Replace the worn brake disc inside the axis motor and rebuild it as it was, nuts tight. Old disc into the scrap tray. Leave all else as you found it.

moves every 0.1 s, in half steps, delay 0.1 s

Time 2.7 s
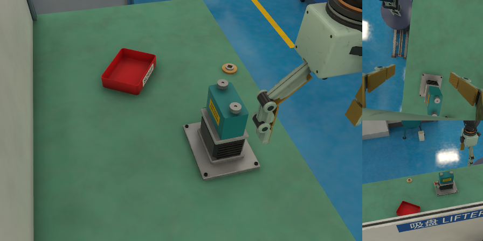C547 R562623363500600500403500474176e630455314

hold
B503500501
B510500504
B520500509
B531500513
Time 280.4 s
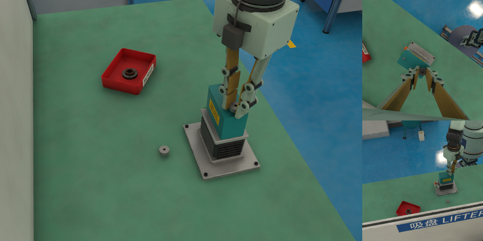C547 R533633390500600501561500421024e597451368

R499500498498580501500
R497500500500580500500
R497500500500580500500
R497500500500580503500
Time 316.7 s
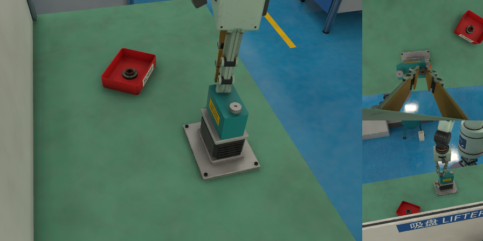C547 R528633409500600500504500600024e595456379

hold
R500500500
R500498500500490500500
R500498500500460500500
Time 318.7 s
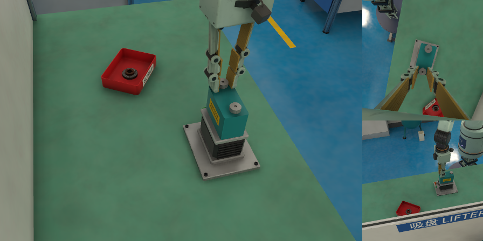C547 R528632409499600500410500456032e595455379

R501500502502422499500
R500500500502420499500
R500500500500420500500
R500500500500422500500
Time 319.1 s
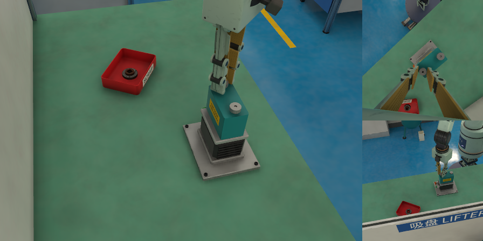C547 R528633409500600500451500413032e595456378

R500500500500422500500
R499502498500420500500
R500500500500420500500
R500500500500422500500
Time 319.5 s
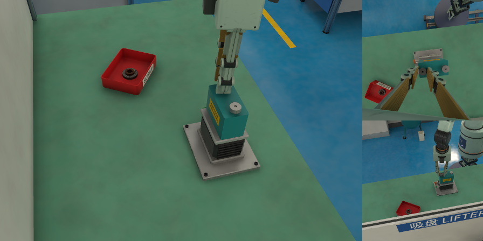C547 R528633409500600500509500400032e595456379

R500500500500422500500
R501500502500420500500
R500500500500420500500
R500500500500422500500
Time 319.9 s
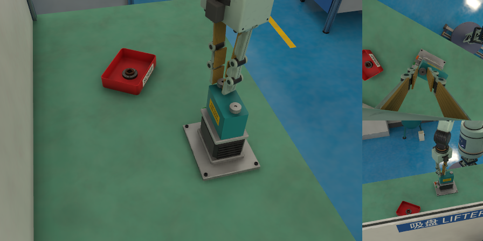C547 R528633410500600500564500423032e595456379

R500500500500422500500
R500500500500420500500
R500500500500420500500
R500500500500422500500
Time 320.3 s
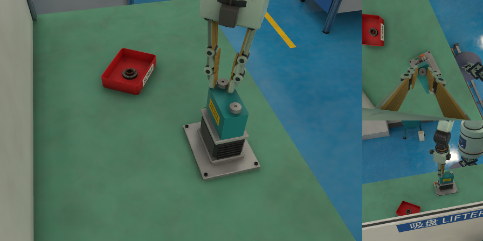C547 R528633409500600500596500473032e595456379

R500500500501422502500
R500500500501420502500
R500500500500422500500
R500500500500448500500
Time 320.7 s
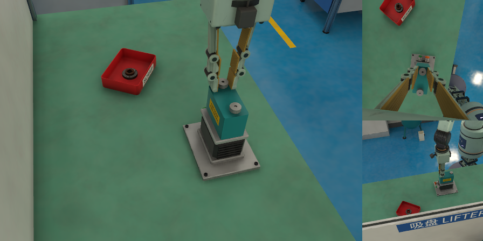C547 R528633409499600500595501532032e595455379

R500500500500480500500
hold
hold
R500500500500502500487
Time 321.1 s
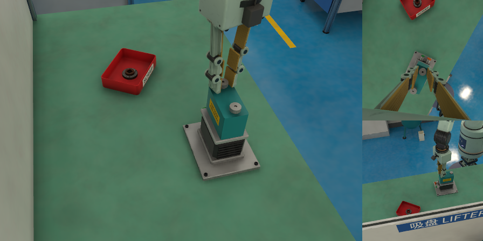C547 R528633409500600500584500554032e595456379

hold
hold
hold
hold
hold
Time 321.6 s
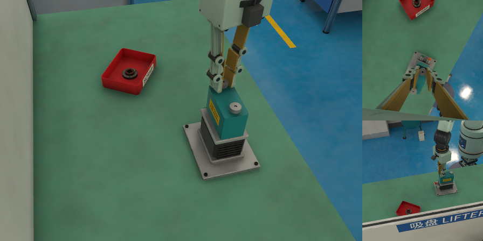C547 R528633410500600500585500553025e595456379

R500500500500502500493
R500500500500526500504
R500500500500558500500
R500500500500576500500
R500500500500580500500
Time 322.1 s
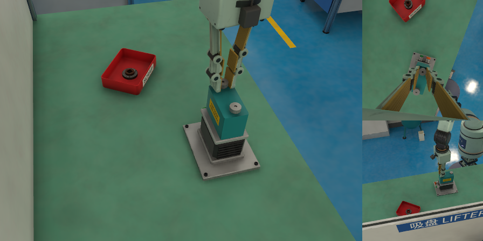C547 R528633410500600500594500534024e595456379

R500500500500580500500
R500500500500578500500
R500500500500578500500
R500500500500580500500
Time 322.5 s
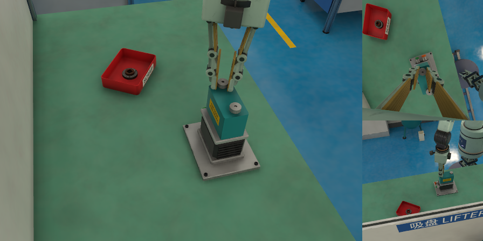C547 R528633410500600500597500474024e595456379

R500500500500580500500
R500500500500580500500
R500500500500578500500
R500500500498578501500
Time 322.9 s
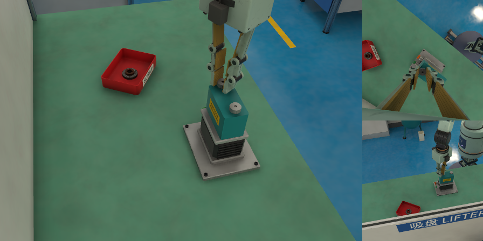C547 R528633409500600500565500424024e595456378

R500500500498580501500
R500500500500580500500
R498500501500578500500
R498500501500578500500
